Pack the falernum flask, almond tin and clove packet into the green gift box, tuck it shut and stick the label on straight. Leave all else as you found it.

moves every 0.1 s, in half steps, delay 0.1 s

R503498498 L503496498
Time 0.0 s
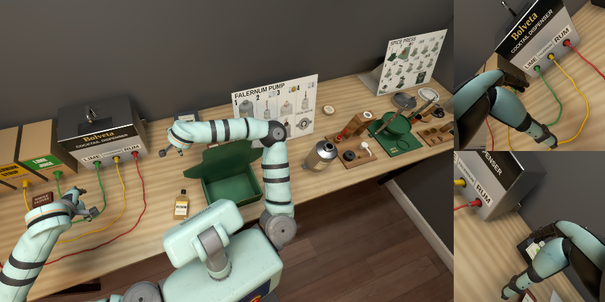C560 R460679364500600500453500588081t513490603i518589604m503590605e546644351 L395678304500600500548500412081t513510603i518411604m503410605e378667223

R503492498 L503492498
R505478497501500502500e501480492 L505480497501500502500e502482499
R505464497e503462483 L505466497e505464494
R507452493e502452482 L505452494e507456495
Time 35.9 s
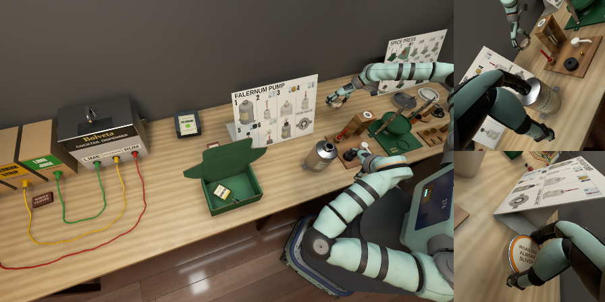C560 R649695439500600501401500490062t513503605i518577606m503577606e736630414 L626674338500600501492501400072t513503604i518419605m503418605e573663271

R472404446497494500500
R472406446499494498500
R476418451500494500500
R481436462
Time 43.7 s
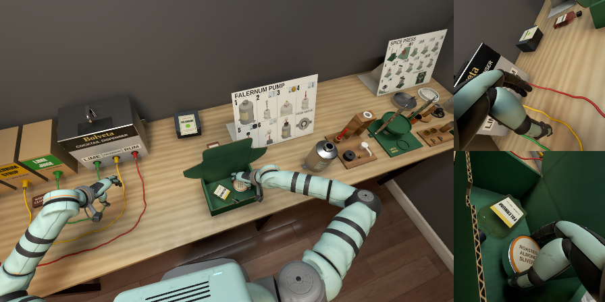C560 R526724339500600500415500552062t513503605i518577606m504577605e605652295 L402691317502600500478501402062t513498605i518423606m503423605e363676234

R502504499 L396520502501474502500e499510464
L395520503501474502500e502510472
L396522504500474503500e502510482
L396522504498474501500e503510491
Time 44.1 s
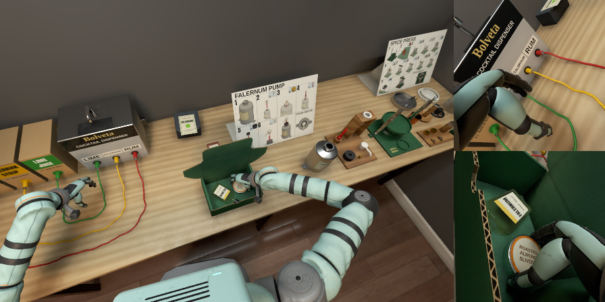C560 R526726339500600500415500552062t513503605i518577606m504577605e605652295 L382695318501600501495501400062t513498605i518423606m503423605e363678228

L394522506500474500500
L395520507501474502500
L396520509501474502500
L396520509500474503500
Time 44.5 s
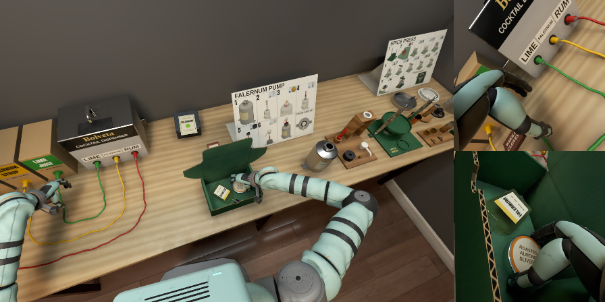C560 R526726339500600500415500552062t513503605i518577606m504577605e605652295 L355701319501600500517500401062t513498605i518423606m503423605e364679227

L396520509500474503500
L400518511501474502500e506504537
L405518510501476502500
L421516509500480503500
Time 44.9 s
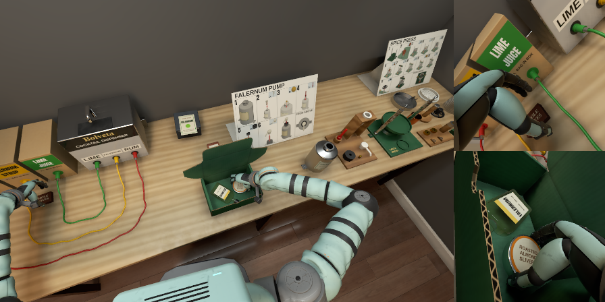C560 R526726339500600500415500552062t513503605i518577606m504577605e605652295 L334706321502600500533499406062t513498605i518423606m503423605e364679232

L441510507500484503500
L469504505
hold
hold
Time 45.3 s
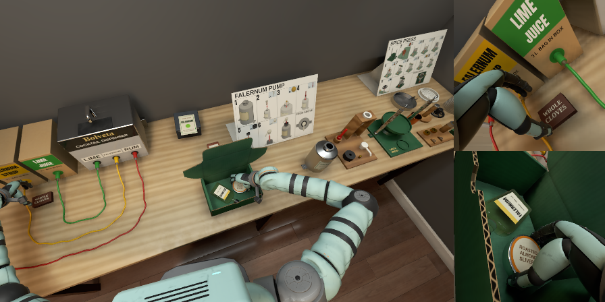C560 R526726339500600500415500552062t513503605i518577606m504577605e605652295 L320709323501600499543499410062t513498605i518423606m503423605e364677239

hold
hold
hold
R502498499 L503496500
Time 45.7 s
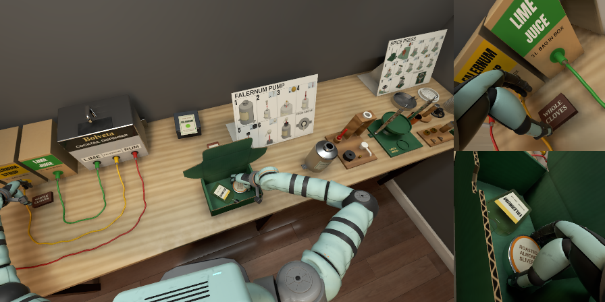C560 R526726339500600500415500552062t513503605i518577606m504577605e605652295 L320709323501600500543499410062t513498605i518423606m503423605e365677239

R504498499 L506496501
hold
hold
hold
R502496499t501512500i499492500m500495500 L500524500501502502500
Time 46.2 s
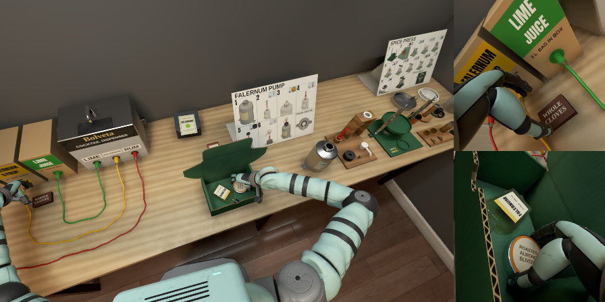C560 R526726339500600500415500552062t513503605i518577606m504578605e605652295 L321709323501600500543499410062t513498605i518423606m503423605e365677239

Rt500501500i500499500m500499500 L497550502501504502500
R502494499t500499500i500501500m500501500 L497556502501504502500
R500490497t500499500i500502500m500502500 L500552500
R500470497t500499500i500502500m500503500 L502546499
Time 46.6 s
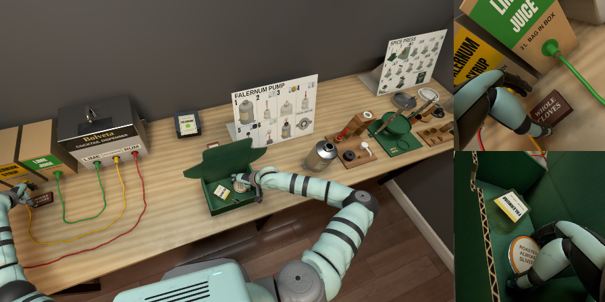C560 R526725339500600500415500552066t513500604i518579605m503578605e605652294 L320720324500600500541500409062t513498605i518423606m503423605e367682240

R502446496t500498500i500503500m500503500 L502538499
R504426488500504500500t500491500i500507500m500508500 L500520497
R508416477500508500500t500489499i500507499m500509500
R520410466500510500500t500492499i500506499
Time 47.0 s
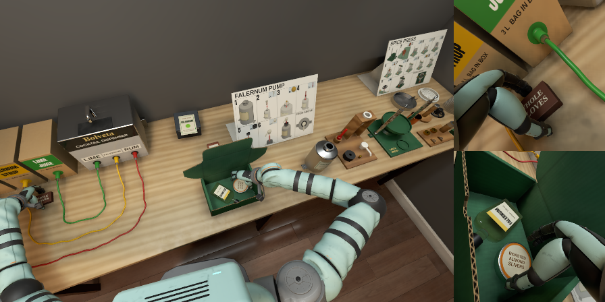C560 R526715338500600500415500553073t513497604i518583605m503583605e607646293 L320727324500600500541500409062t513498605i518423606m503423605e368684241

R535410463499512498500
R562426481499516498500
R586450504500518500500
R596478526498518501500
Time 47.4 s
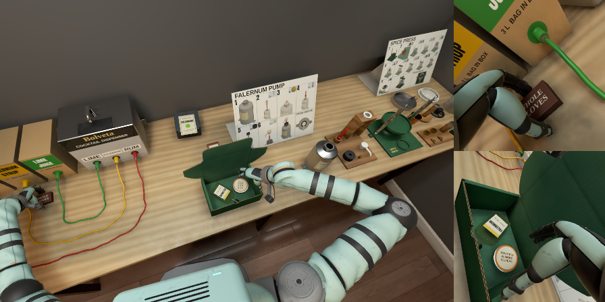C560 R537696333501600501422500563081t513489603i518589604m503589605e615631277 L320727324500600500541501409062t513498605i518423606m504423605e368684241

R601500539498518501500 Lm500501500
R602504541499518498500 L503496500
R598500532500520497500
R579492516502516499500
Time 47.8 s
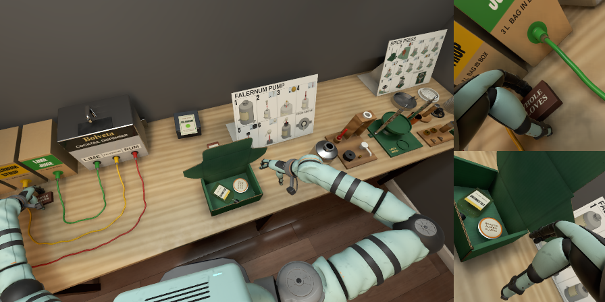C560 R556695340500600500430500572081t513489603i518589604m503589605e618629271 L320727324499600500541500409062t513498605i518423606m503423605e368684241

R557488504500512500500
R532492500
hold
hold
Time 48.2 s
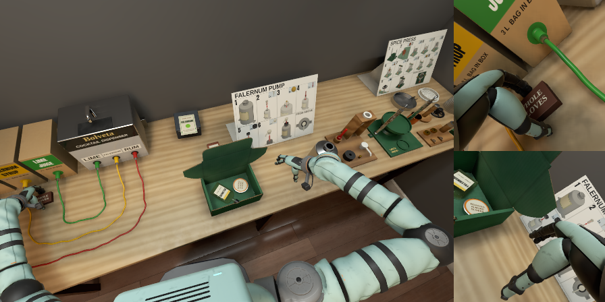C560 R570694343500600500438500578081t513489603i518589604m503589605e619626265 L320727324499600500541500409062t513498605i518423606m503424605e368684241

hold
Lt500497500i500501500m500503500
Lt500495500i500504500m500505500
Lm500505500
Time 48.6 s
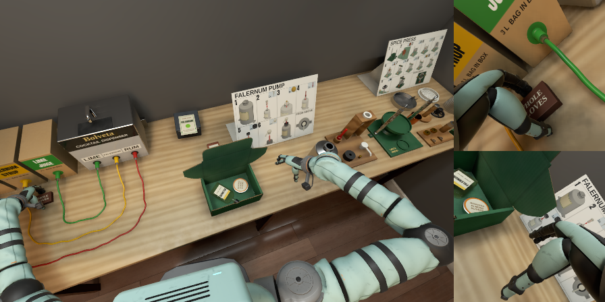C560 R569694343500600500437500578081t513489603i518589604m503589605e619626265 L320727324499600500541500409060t513497605i518424606m503425605e368684241

Lt500495500i500504500m500505500
Lt500496500i500504500m500505500
Lt500496500i500504500m500505500
Lt500496500i500504500m500505500
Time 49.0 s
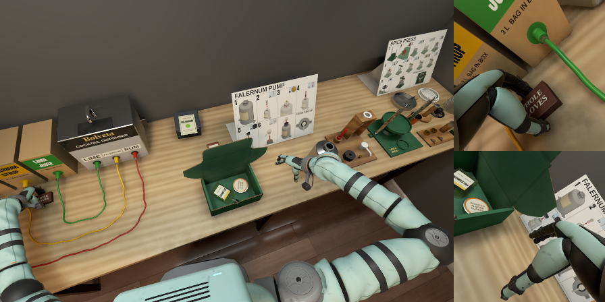C560 R569694343500600500437500578081t513489603i518589604m503589605e619626265 L320727324499600500541500409050t513492605i518428606m504431605e368684241

Lt500496500i500504500m500505500
Lt500496500i500504500m500502500
Lt499501500i500505500m500499500
Li500505500m500499500
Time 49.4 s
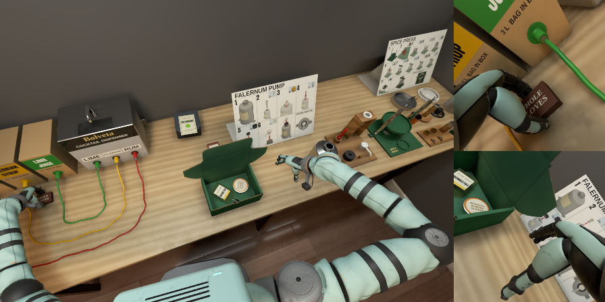C560 R569694343500600500437500578081t513489603i518589604m503589605e619626265 L320727324499600500541500409043t513489605i518433606m503434606e368684241

Lt500499500i500501500m500501500
Lt501489499i500504499m500504499
Lt502480497i500509498m500507498
L502494499t502476495i499513497m500508498
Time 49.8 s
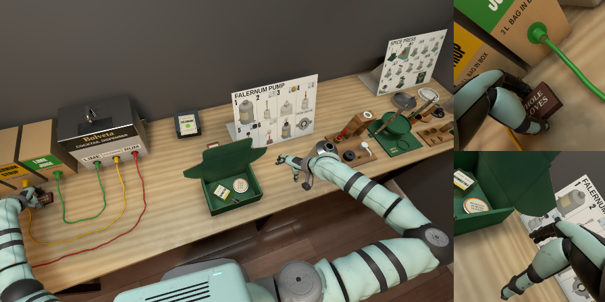C560 R569694343500600500437500578081t513489603i518589604m503589605e619626265 L320727324499600500541500409042t513490605i518435606m503434605e368684241

L510480500
L516464501t501477495i499515497m500509498
L514448500500504500500i500515497
L516434499502506499500t501478495
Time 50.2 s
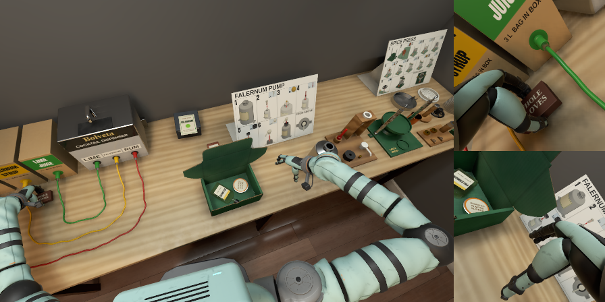C560 R569694343500600500437500578081t513489603i518589604m503589605e619626265 L322723325499600500541500409039t513487604i517435605m503435605e368683240

L536424499502506499500
L557424502500506500500
L579444508499506498500
L598466515
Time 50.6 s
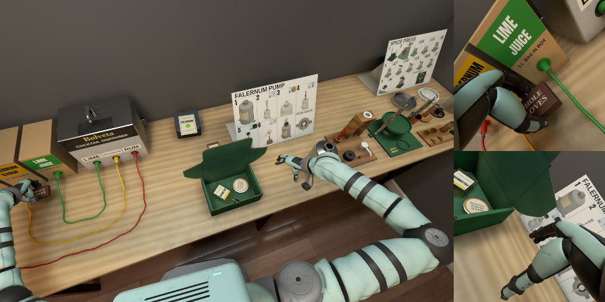C560 R569694343500600500437500578081t513489603i518589604m503589605e619626265 L330708325499600501537501407039t513487604i518436605m503435605e365679236

L606480519500504497500e509514506
L607486520e511516516
L608486522499504498500e510512522
L608488522e513512530
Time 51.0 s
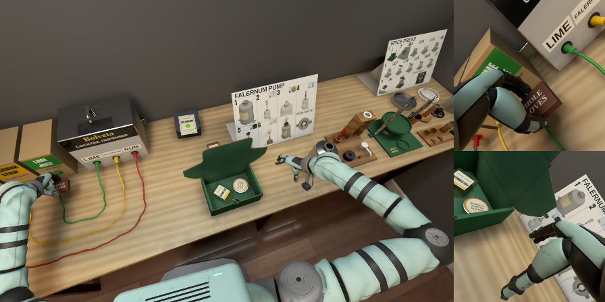C560 R569694343500600500437500578081t513489603i518589604m503589605e619626265 L352703329499600501535501406039t513487604i518436605m503435605e366681237

L607488520502504499500
L609486519
L606484519499504498500
L606482519499504498500
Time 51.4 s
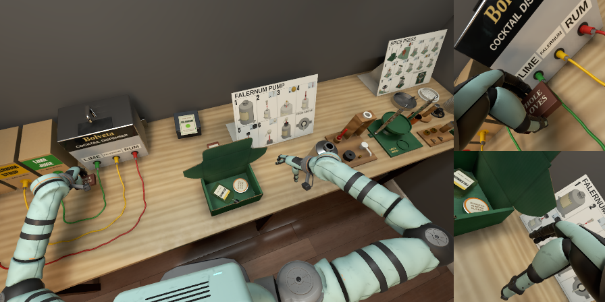C560 R569694343500600500437500578081t513489603i518589604m503589605e619626265 L376701334499600501533501405039t513487604i518436605m503435605e369683244

L603482518500504497500
L599482516500504497500e533508555
L581482512500504500500
L559486508
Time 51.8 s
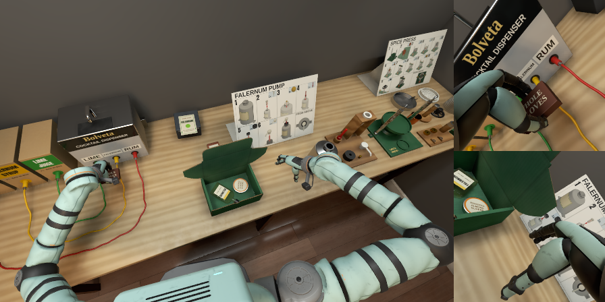C560 R570694343500600500437500578081t513489603i518589604m503589605e619626265 L399698339500600501530501405039t513487604i518436605m503435605e375684256

L531492503
R498496497502502499500
R498496497
R499496498500500500500
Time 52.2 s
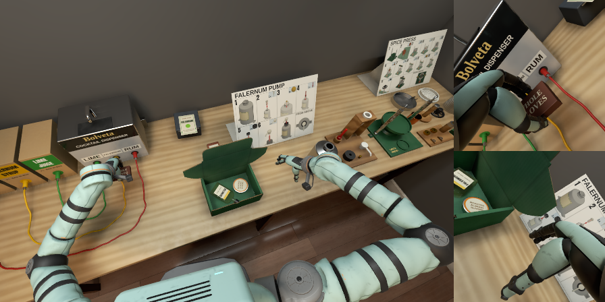C560 R570694343501600500438500578081t513489603i518589604m503589605e619626265 L407696340499600500529501404039t513487604i518436605m503435605e378684261

hold
hold
hold
hold
L498496497
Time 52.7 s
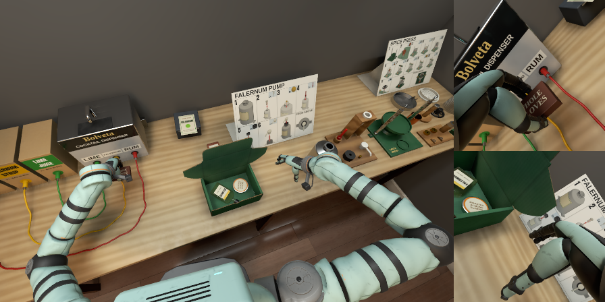C560 R570694343501600500438500578081t513489603i518589604m503589605e619626265 L407696340500600500529500404039t513487604i518436605m503435605e378684260

L497496495
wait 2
L499498498
hold
B499497501
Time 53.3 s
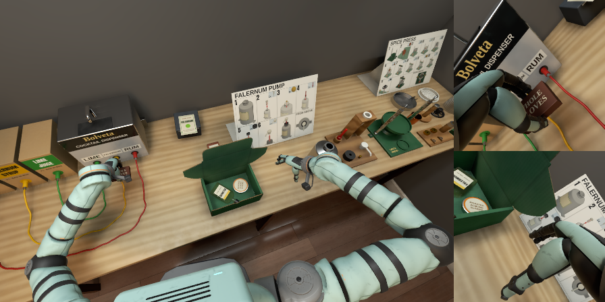C560 R570694343501600500438500578081t513489603i518589604m503589605e619626265 L407696340500600500529501404039t513487604i518436605m503435605e377684260

B495489504
B489478509
B485467514
B481457517
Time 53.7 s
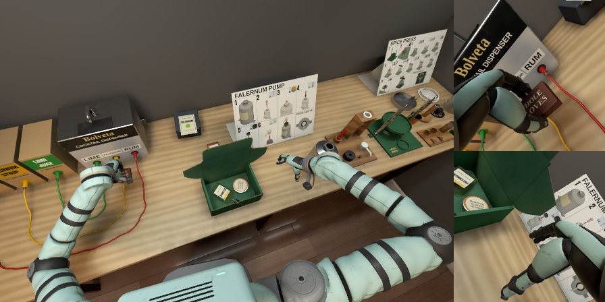C560 R571694343501600500437501577081t513489603i518589604m503589605e624626265 L408697338500600500530500405039t513487604i518436605m503435605e382684257

R512500496 B477450520
B475446522
B475445522
B476446521
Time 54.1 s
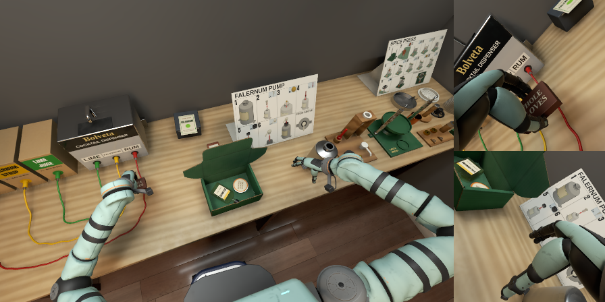C560 R589694341501600500432500574081t513489603i518589604m503589605e644626267 L427696326499600501536501407039t513487604i518436605m503435605e403684244

B478449520
B480456518
B484464515
B489475510
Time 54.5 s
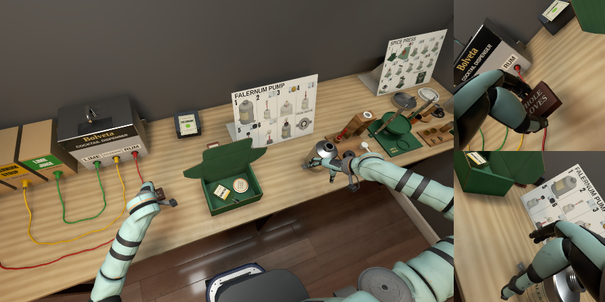C560 R605694341500600500428500569081t513489603i518589604m503589605e664626271 L444696316499600500542501409039t513487604i518436605m503435605e426684233

B494487505
hold
hold
hold
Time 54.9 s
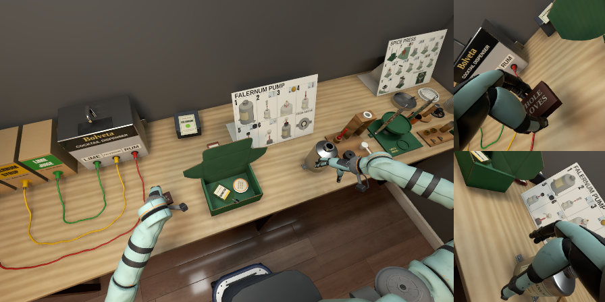C560 R610694341500600500426500568081t513489603i518589604m503589605e671627273 L450696313499600500544501410039t513487604i518436605m503435605e433684229

hold
hold
hold
hold
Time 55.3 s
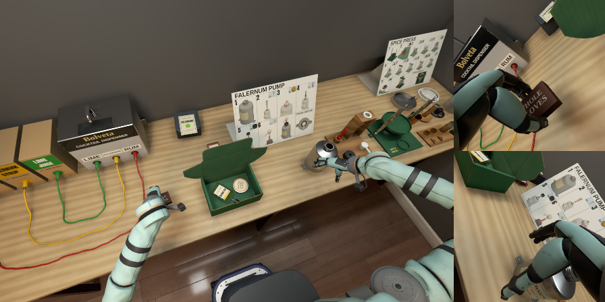C560 R610694341501600500426500568081t513489603i518589604m503589605e671626272 L449696313499600500543501410039t513487604i518436605m503435605e433684230

hold
hold
R479496508507504507500 L527500503500502500500
R458498520516506513500 L560500512500504500500
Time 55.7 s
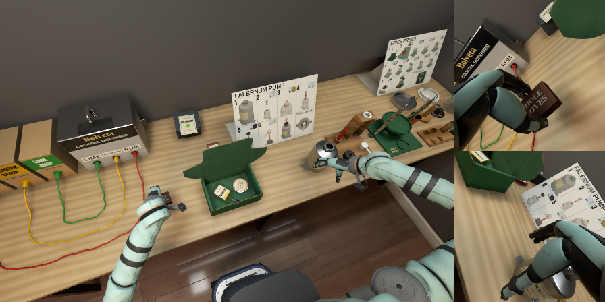C560 R609694342500600501427499568081t513489603i518589604m503589605e670627273 L450696313500600500543500410039t513487604i518436605m503435605e433684231

R443500530521508517500 L583504520500504500500
R429500535525512522500 L599506526500506500500
R422500535528512522500 L603508528500508500500
R418498536529510524500 L603508528500508497500
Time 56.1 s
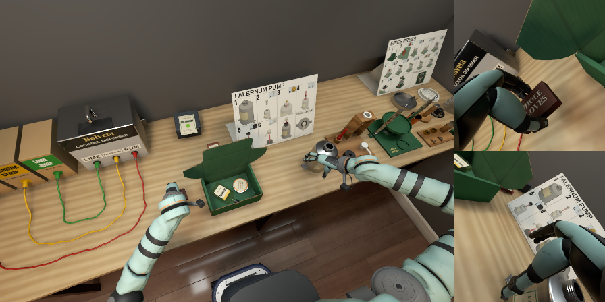C560 R595695349487598518434478572081t513489603i518589604m503590605e667633281 L469698319499600500540500408039t513487604i518436605m503435605e442686242

R418498536530510525500 L604506530500506497500
R419498537530512525500 L602500531500506500500
R421498538530512525500 L602498531500506500500
R426498534529512524500 L597502530502506499500
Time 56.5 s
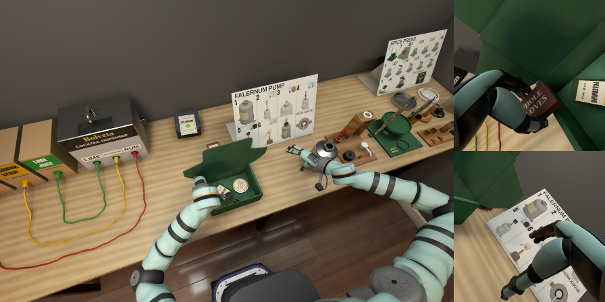C560 R578695357474590536444456570081t513489603i518589604m503590605e664647288 L489700325500600499536500407039t513487604i518436605m503435605e452686253

R441498527523512518500 L570528520502506499500
R457498518516508513500 L540558509
R474496508510504508500 L514566500500502497500
L500562497
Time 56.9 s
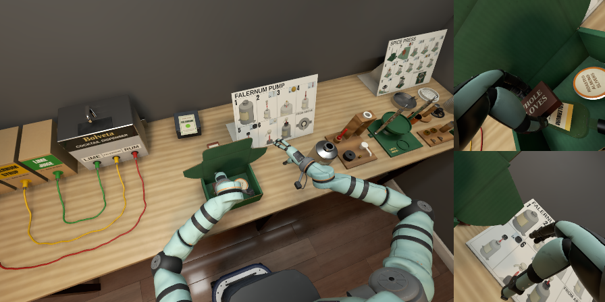C560 R565695365465578552457437565081t513489603i518589604m503590605e655669292 L506709331499600499532499405039t513487604i518436605m503435605e464689258

L498552497
L498540497
L498520497
hold
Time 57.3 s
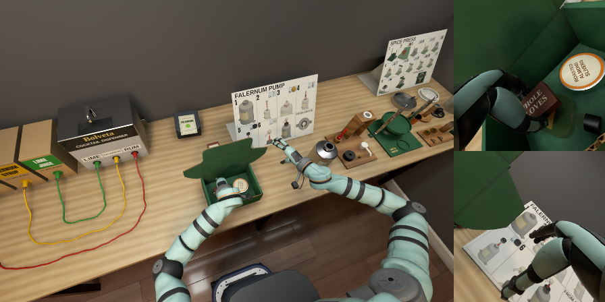C560 R564695365465577553458436564081t513489603i518589604m503590605e655670292 L506720331500600499532499405039t513487604i518436605m503435605e463692255

hold
hold
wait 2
R497496495
hold
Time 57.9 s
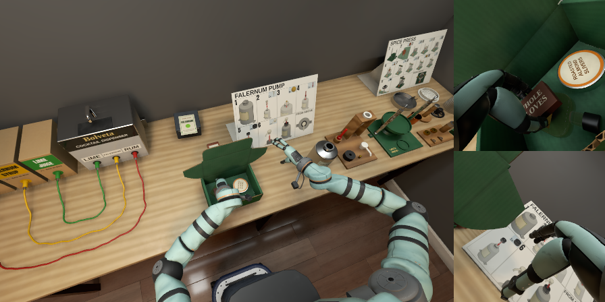C560 R564695365465577553458436564081t513489603i518589604m503590605e655670292 L506720331500600499532499405039t513487604i518436605m503435605e463692255

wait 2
Lt500488498i500507499m500504499
L499494498t501500500i500501500m500501500
R499496498 Lt500501500i500499500m500499500
L500490497t500501500i500498500m500498500
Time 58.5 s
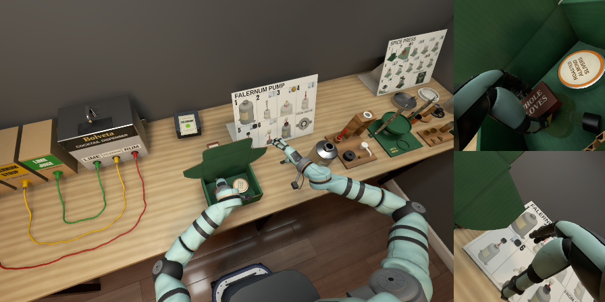C560 R564695365465577553458436564081t513489603i518589604m503590605e655670292 L506720331500600499532499405041t513488604i518435605m503435605e463692255

R498496497 L500470497t500501500i500498500m500497500
L499446496503500500500t500502500i500497500m500497500
L505428489511504502500t500508500i500492500m500492500
L512416482518506502500t500512500i500487500m500487500
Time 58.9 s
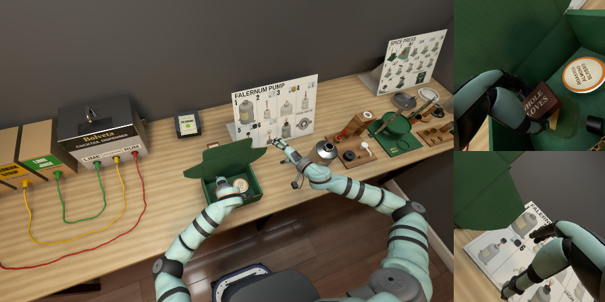C560 R564695365465577553458436564081t513489603i518589604m503590605e655670292 L506714331500600500532500405045t513490605i518433605m503432605e463691256

L518406477526508502500t500515500i500484500m500484500
L523400474528508502500t500515499i500487500m500484500e495482511
L523404477531508503500i500491499
L517414483535510505500i500496499
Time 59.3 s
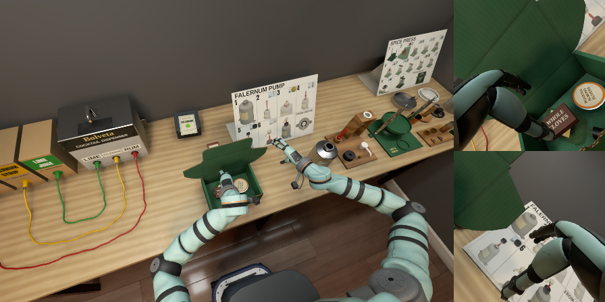C560 R564695365465577553458436564081t513489603i518589604m503590605e655670292 L510693327499598519526518405078t513506604i518415605m503416606e462688258

L511428492535512505500
L507440500535512505500
L502452503537512504500
L500460507536512502500e462478490
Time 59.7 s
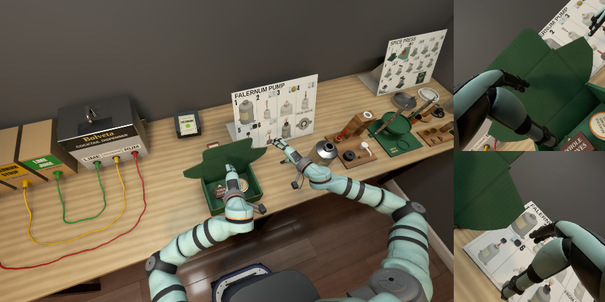C560 R564695365465577553458436564081t513489603i518589604m503590605e655670292 L513677327498590544517544412081t513511603i518411604m503410605e459684258

L498464511536510502500e460476489
L495468513537510504500
L493472515537512504500
L493476517536512502500
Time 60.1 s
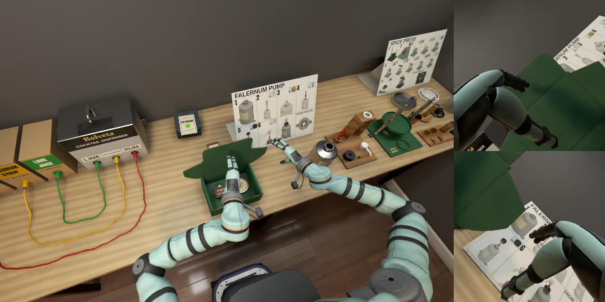C560 R564695365465577553458436564081t513489603i518589604m503590605e655670292 L513668331501572570508569428081t513511603i518411604m503410605e449679255

L490478521536512502500
L489480522537512504500
L487484526537510504500e481494487
L486486532534510503500
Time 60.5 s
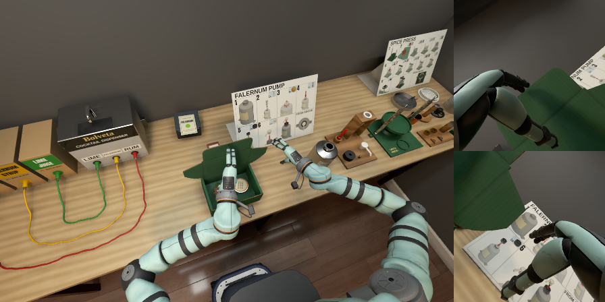C560 R564695365465577553458436564081t513489603i518589604m503590605e655670292 L512664336505553584501585447081t513511603i518411604m503410605e445678252

L487492531526510502500
L488500525518506502500
L492500513511502502500
L497498502504502499500
